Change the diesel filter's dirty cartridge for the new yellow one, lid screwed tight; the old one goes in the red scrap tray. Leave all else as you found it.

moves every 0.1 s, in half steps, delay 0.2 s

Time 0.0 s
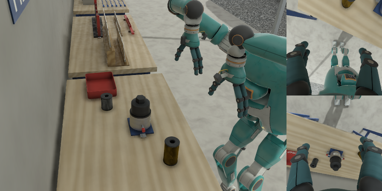C534 R558632514500600499552499415126t500425646i512574647m488574647e551589587 L582633442500600500448500585126t500575645i512426647m488426647e647587406

hold
B504498496
B515493487
B529487476
B541481467
B548477461
B549477460
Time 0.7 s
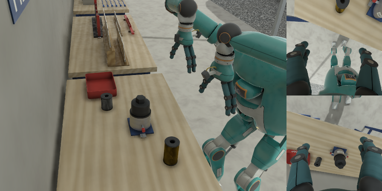C534 R546632519500600499546500411126t500425646i512574647m488574647e542589593 L565633446500600500454500589126t500575645i512426647m488426647e626587407

B545479462
B537483469
B525488479
B510495491
hold
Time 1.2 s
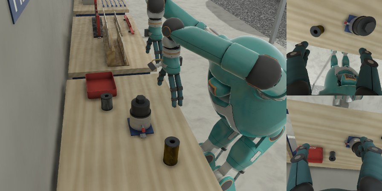C534 R521633533501600499535499406126t500425646i512574647m488574647e529589605 L531634458500600500465500594126t500575645i512426647m488426647e591587410

hold
hold
hold
hold
hold
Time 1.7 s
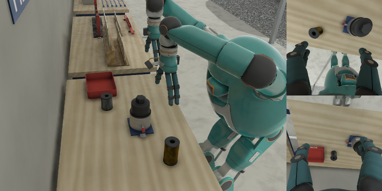C534 R520632534500600499534499406126t500425646i512574647m488574647e527589607 L530633459500600500466500594126t500575645i512426647m488426647e586587411

hold
R496504511 L495504507500508500500t500492500i500508500m500508500
R489508524 L487508513500520500500t500488500i500512500m500512500
R481514546 L479512522500540500500t500489500i500512500m500512500
R476520566 L474516531500560500500t500491499i500511499m500511499
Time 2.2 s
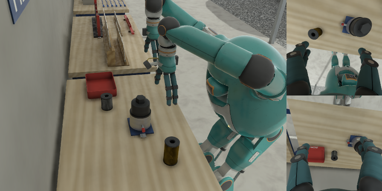C534 R520633535500600499534499406126t500425646i512574647m488574647e527589608 L529634460500600500470500595124t500571646i512430647m488430647e586587412

R470524575 L471518534500576500500t500493500i500504500m500504500
R472522571 L471518534500584500500t500494500i500504500m500504500e465518523
R480516552 L471518531500588500500t500498501i500503500m500503500e467518523
R487510531 L474516531501590502500t500492502i500513501m500513501e467520523
R493504513 L474516528501590502500t500499500i500503500m500503500e469522522
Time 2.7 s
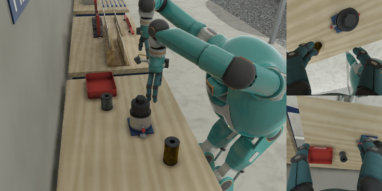C534 R513638553500600499534499406126t500425646i512574647m488574647e533596622 L521638468500600500535500594098t500558646i512442647m488442647e576591417

L472516530500590500500t500498499e470518526
R500500500 L471518531500590500500t500493499i500505500m500505500
L471518534501588502500t500500499i500498499m500498499
L472518532500580500500i500498500m500498500
L474516531500570500500
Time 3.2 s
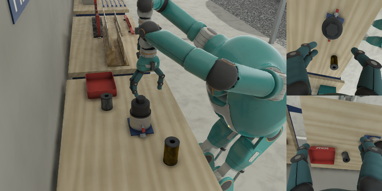C534 R511639555500600499534499406126t500425646i512574647m488574647e534597625 L514643477500600500594500535085t500552646i512450647m488450647e567597425

L479514525500548500500
L485508517501528502500
L493504508501512502500
hold
hold
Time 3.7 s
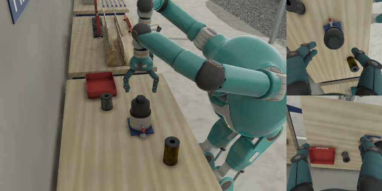C534 R511639555500600499534499406126t500425646i512574647m488574647e534597625 L508646483500600500599500487091t500555645i512446647m488446647e561602432

hold
L500512500
L500528503
L500548503
L500564503t500495500i500503500m500503500e495526491
L500572500t500494500i500504500m500504500e497526490
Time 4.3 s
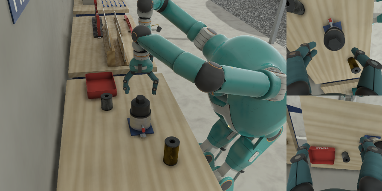C534 R511639555500600499534499406126t500425646i512574647m488574647e534597625 L508651484500600500599500488091t500555645i512446647m488446647e560605431

L500568500
L500554500i500504500m500504500
L500532500i500504500m500504500
L500516500t500499500i500504500m500504500
L500504500t500498500i500504500m500504500
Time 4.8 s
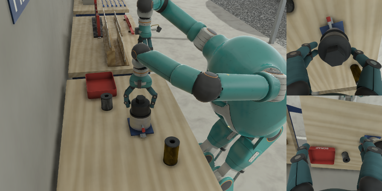C534 R511639555500600499534499406126t500425646i512574647m488574647e534598625 L508668484500600500599500488082t500549645i512451647m488451647e559612429

Lt500497500i500504500m500504500
Lt500501500i500504500m500504500
Lt500502500i500504500m500504500
Li500500499m500505500
Lt500487499i500509499m500509499
Lt500473497i500519498m500518498
L500500500500496500500t500462492i500527495m500527495
